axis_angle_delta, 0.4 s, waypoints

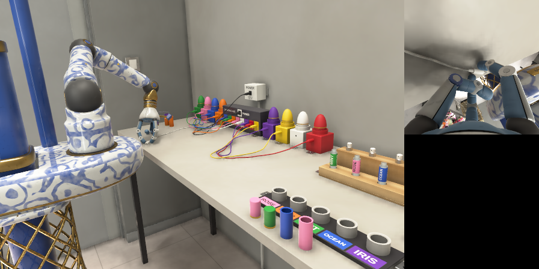R 329 247 11, -26 -31 -91, -61 -68 41, 31, tips 0 28 102, 18 10 146, -17 11 147. Base. Camera -56 -975 360, 46 85 -26, 87 -49 -7

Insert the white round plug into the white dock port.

position: -0.2 -0.2 0.0; rotation: -0.03 -0.02 1.00 1.5; gripper: 3.3; thumb: 0.0 0.0 0.0; index: 0.0 0.0 0.0; middle: -0.3 0.1 0.0
base: 0.0 0.0 0.0
